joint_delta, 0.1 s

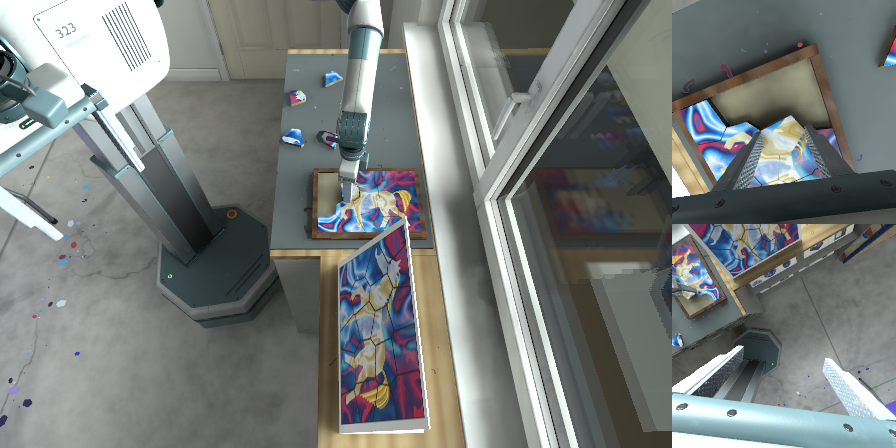R joints 130 50 -99 118 -57 98 -112, 458 -252 561, 0 0 -100, 0 -100 0, 128. L joints 76 44 -112 101 -108 61 -93, 549 269 45, 0 0 -100, -39 92 0, 67. Torso joints 934. Base. Camera 905 -302 1004, -29 40 -87, 81 58 0

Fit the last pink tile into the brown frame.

R500500500501499499500500 L497496498489501495495490 B500500500
